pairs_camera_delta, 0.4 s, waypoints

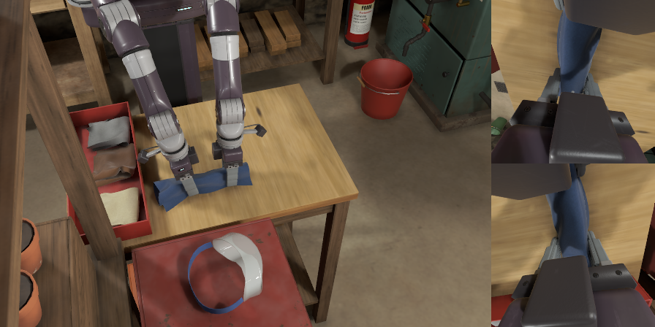R -151 54 1392, 21 66 72, 24 68 -69, 53. L -44 31 1409, -3 73 69, -24 -67 70, 45. Base. Camera 1874, -3 -68 -74

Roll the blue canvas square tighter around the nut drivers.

R: position x=+15 y=-17 z=+15 grip=-2 | L: position x=+16 y=-17 z=+15 rotation rx=+0.2 ry=+0.2 rz=+0.1 grip=-3
